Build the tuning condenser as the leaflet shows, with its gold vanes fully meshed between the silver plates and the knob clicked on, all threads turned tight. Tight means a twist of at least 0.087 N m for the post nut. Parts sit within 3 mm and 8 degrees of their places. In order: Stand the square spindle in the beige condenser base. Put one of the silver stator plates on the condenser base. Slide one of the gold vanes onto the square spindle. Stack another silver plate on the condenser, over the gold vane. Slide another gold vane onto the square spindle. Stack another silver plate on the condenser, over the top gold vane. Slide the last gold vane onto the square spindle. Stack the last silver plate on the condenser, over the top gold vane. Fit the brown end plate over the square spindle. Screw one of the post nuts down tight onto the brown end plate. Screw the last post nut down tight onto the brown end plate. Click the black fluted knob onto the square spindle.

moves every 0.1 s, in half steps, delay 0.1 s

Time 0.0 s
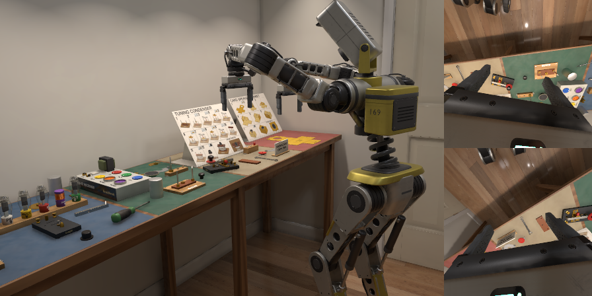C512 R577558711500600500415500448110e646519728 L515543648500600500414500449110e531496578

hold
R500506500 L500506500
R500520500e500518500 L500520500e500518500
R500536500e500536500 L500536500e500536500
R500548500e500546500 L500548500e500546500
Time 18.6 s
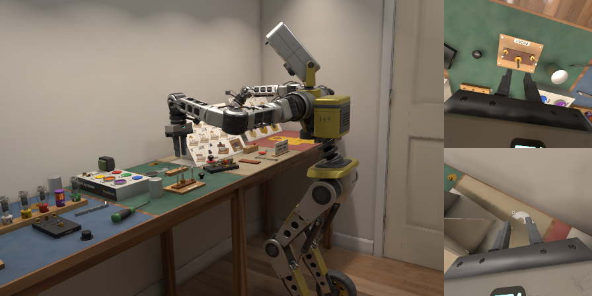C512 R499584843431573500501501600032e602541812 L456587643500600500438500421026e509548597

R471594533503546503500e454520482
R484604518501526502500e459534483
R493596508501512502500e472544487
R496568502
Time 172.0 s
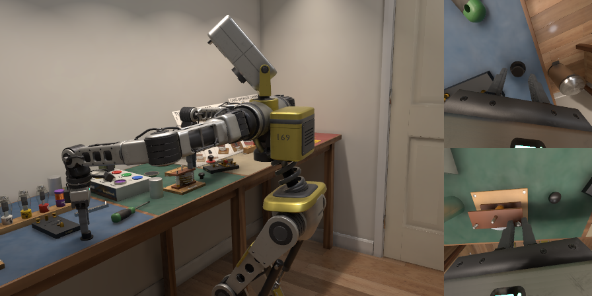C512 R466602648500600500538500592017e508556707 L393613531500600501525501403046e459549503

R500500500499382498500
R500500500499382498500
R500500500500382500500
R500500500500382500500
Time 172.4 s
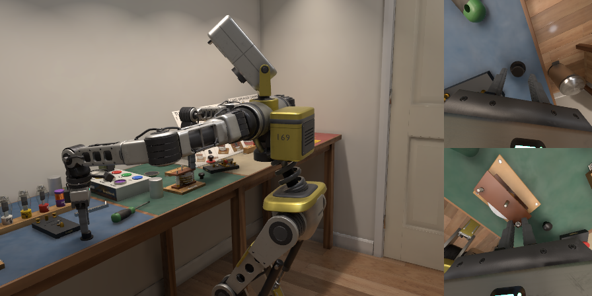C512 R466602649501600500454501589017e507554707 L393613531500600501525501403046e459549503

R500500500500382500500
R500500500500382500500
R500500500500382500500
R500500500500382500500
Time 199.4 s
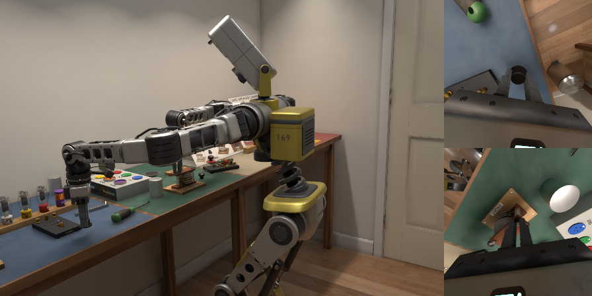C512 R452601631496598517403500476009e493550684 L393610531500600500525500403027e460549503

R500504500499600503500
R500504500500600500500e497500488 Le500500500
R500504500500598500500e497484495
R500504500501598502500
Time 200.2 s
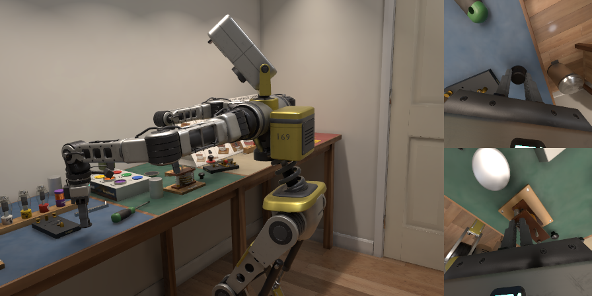C512 R452601631516598506466499594009e492547681 L393610531500600500525500403027e460548503

R500504500499600503500
R500504500500600500500
R500504500500598500500
R500504500500598500500
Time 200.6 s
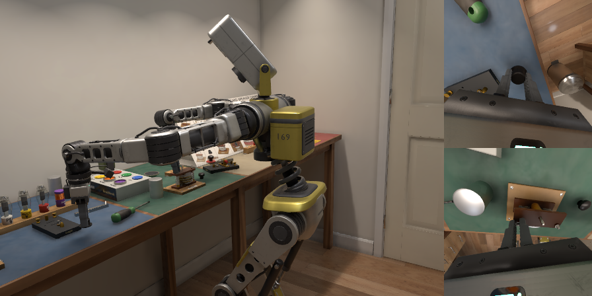C512 R452601631516599494538500593009e493549686 L393610531500600500525500403027e460548503

R500504500500600500500
R500504500501600502500
R500504500501598502500
R500504500500598500500
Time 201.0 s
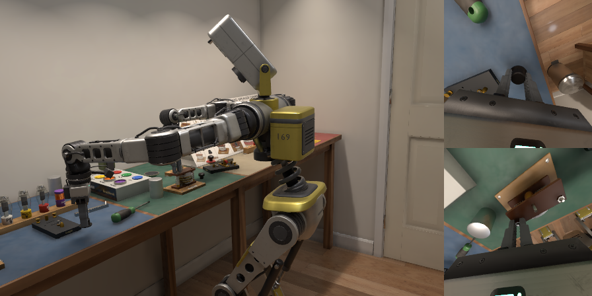C512 R452601631507599485590500543009e497549692 L393610531500600500525500403027e460548503

R500504500500592500500
R500504500500560500500
hold
hold
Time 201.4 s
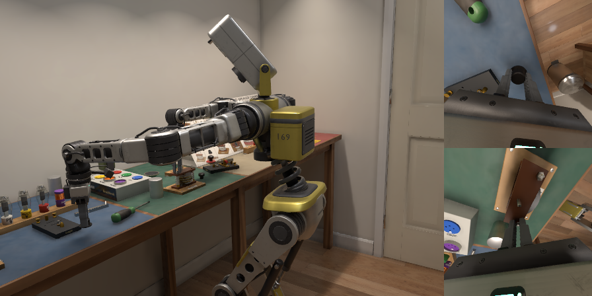C512 R452601631499599483600500491009e499549696 L393610531500600500525500403027e460548503

hold
R500504500500500500510
R500504500500500500508
R500502500500498500500
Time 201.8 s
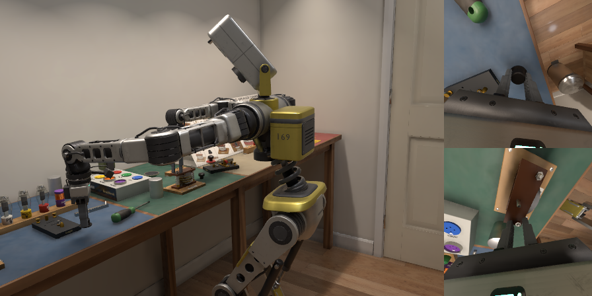C512 R452602631499599483600500490019e499549696 L393610531500600500525500403027e460548503

hold
R499498498504500500500
R499496494515500500500
R499496494522500499500
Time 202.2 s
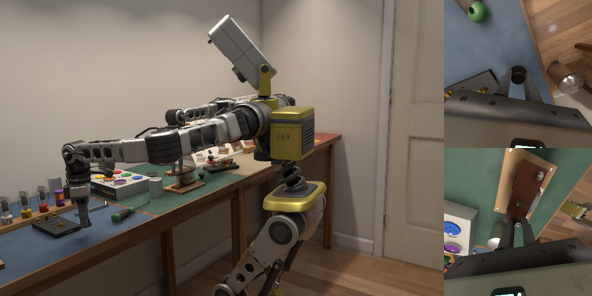C512 R452602631499599486600500491017e499549696 L393610531500600500525500403027e460548503

R500500500523500498500
R501502506517474499500
R500500504509428500500
R499500503502394499500
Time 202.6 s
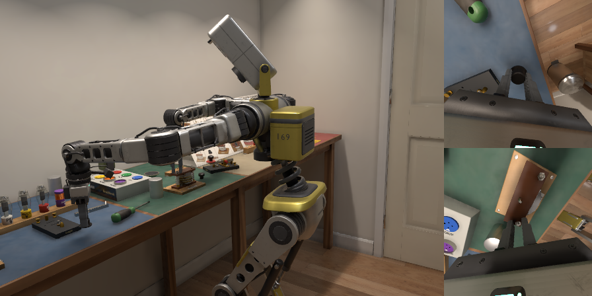C512 R452602631500600500600500505017e495545689 L393610531500600500525500403027e460548503

R500500500500384500500
R500500500500382500500
R500500500500382500500
R500500500501382497500
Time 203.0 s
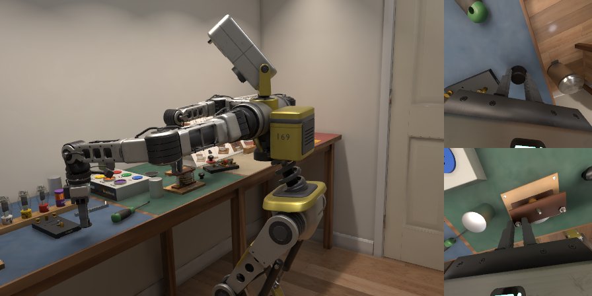C512 R452602631500600500561500579017e495545689 L393610531500600500525500403027e460548503

R500500500499382498500
R500500500500382500500
R500500500500382500500
R500500500500382500500
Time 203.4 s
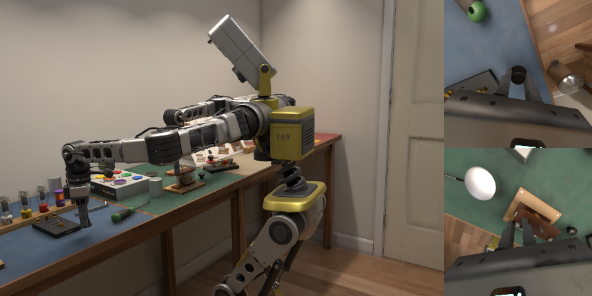C512 R452602631500600500479499598017e495545689 L393610531500600500525500403027e460548503

R500500500499382498500
R500500500499382498500
R500500500500382500500
R500500500500380500500
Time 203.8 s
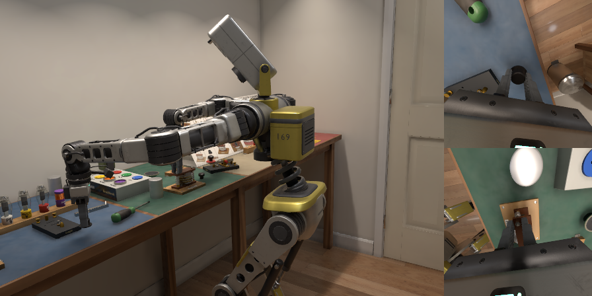C512 R452602631500600500412500547017e495545689 L393610531500600500525500403027e460548503

R500500500500382500500
R500500500501382497500
R500500500501382497500
R500500500500382500500
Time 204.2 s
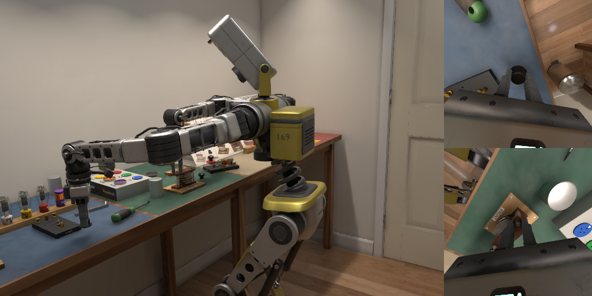C512 R452602631500600501407500462017e495545689 L393610531500600500525500403027e460548503

R500500500500382500500
R500500500499382498500
R500500500499382498500
R500500500500382500500
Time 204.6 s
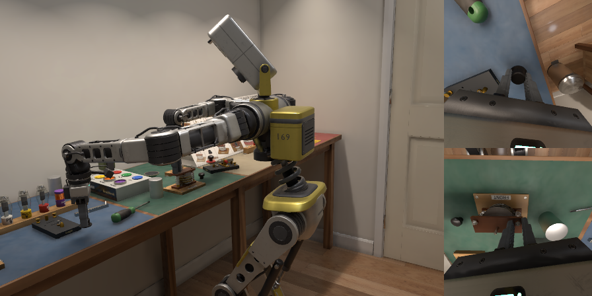C512 R452602631500600500469500405017e495545689 L393610531500600500525500403027e460548503

R500500500500382500500
R500500500502408499500
R500500500502454499500
hold
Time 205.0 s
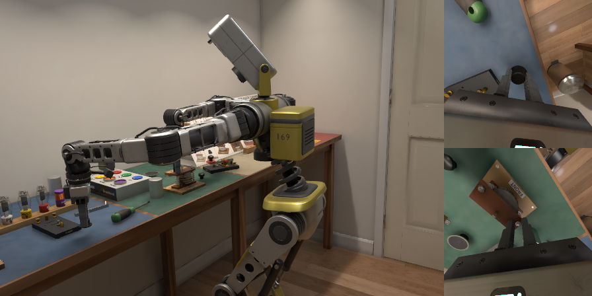C512 R452602631500600501541501409017e495545689 L393610531500600500525500403027e460548503

hold
R500500500500500500483
hold
hold
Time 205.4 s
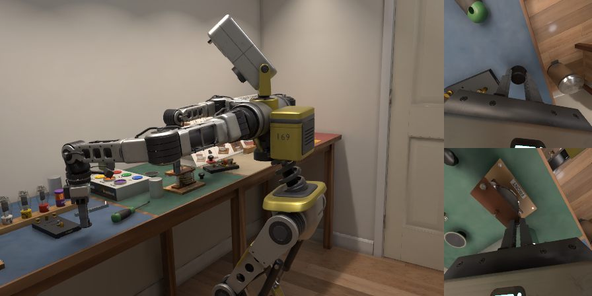C512 R452602631500600501543501409009e495545689 L393610531500600500525500403027e460548503

hold
R500500500500508500500
R500500500500548500500
R502500499498592501500
R502500499499612503500
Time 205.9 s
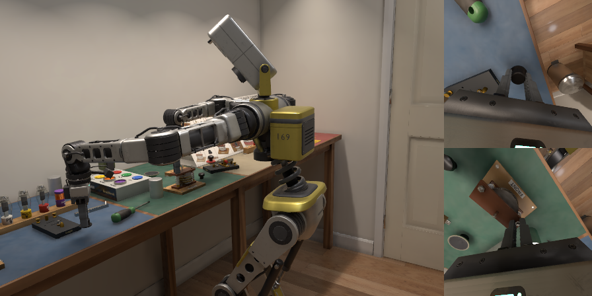C512 R452602631500600501529501404009e495545689 L393610531500600500525500403027e460548503

R502500499500614500500
R502500499500616500500
R502500499500616500500
R502500499500616500500
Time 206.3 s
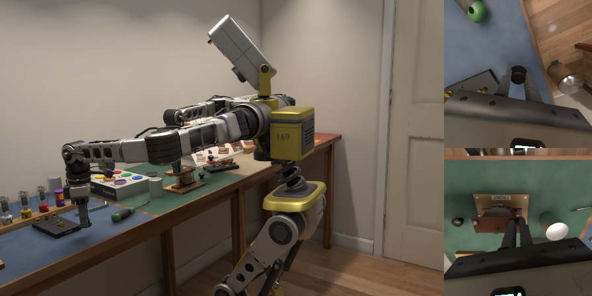C512 R452602631500600500448500415009e495545689 L393610531500600500525500403027e460548503

R502500499501616502500
R502500499501616502500
R502500499500616500500
R502500499498616501500
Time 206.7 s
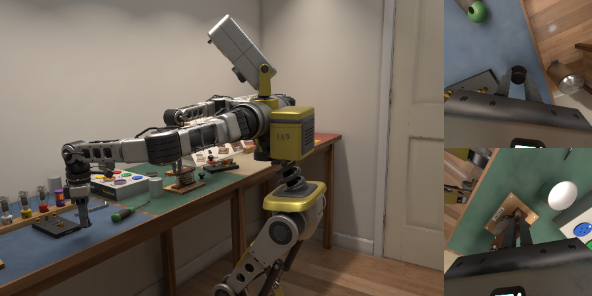C512 R452602631500600501401500483009e495545689 L393610531500600500525500403027e460548503

R500500500499616503500
R500500500501616502500
R500500500500616500500
R500500500501616502500
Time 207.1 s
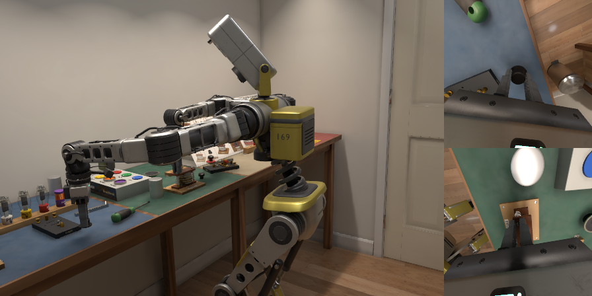C512 R452602631500600500423500564009e495545689 L393610531500600500525500403027e460548503

R500500500501616502500
R500500500501616502500
R500500500501616502500
R500500500501616502500
